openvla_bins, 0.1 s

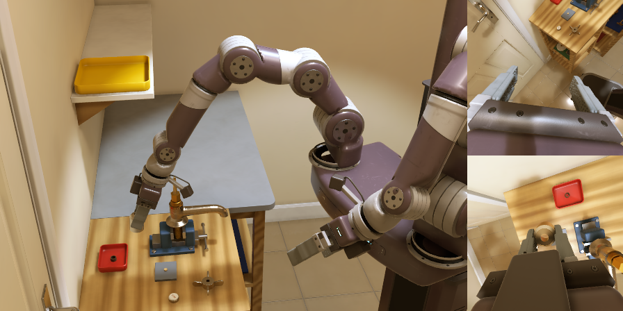R -243 163 1435, -38 82 43, -4 -48 88, 35. L 150 188 1082, -62 50 60, 68 -2 73, 94. Base. Camera 1871, 0 -86 -52

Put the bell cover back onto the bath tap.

136 114 134 128 131 130 67 128 128 128 128 128 128 255 128 128 128
